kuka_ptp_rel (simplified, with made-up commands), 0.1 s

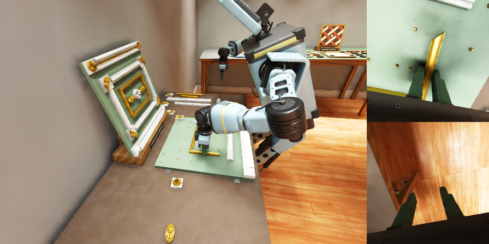R joints 86 102 -74 132 85 -76 30, 298 -452 98, 1 0 -100, 3 -100 0, 44. L joints 117 88 -114 124 -103 71 38, 347 425 30, 1 -1 -100, 0 100 -1, 15. Torso joints 420. Base. Camera 285 1068 623, 20 -82 -54, -98 -21 -5

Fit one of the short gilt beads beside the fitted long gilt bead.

L: PTP_REL {A1 0.16, A2 0.18, A3 0.21, A4 0.20, A5 -0.06, A6 0.31, A7 0.04}
L: GRIP(7.1)
